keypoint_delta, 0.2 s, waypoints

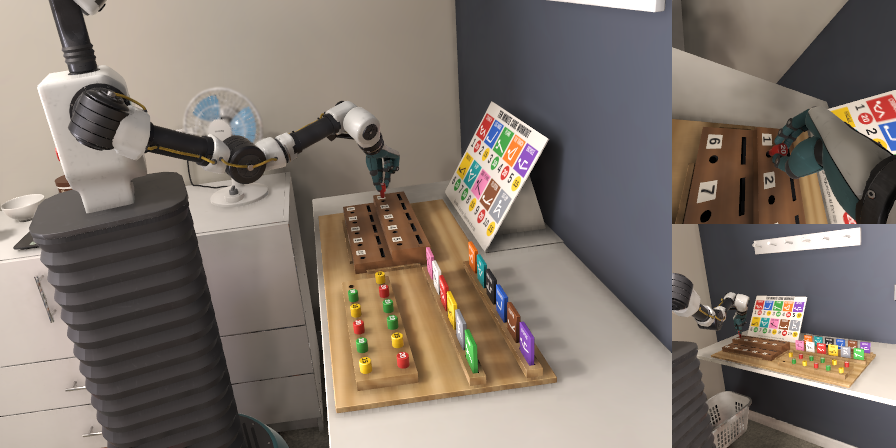R 56 565 1555, 2 100 -1, 44 0 90, 13, tips 15 32 124, 24 59 125, 6 61 125, -10 43 56, -22 42 51. Base. Camera 1574, -5 39 92, 99 12 0

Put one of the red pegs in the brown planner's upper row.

R500502499507499511496499489t501511497i499495498m500494497r500500500l500500500
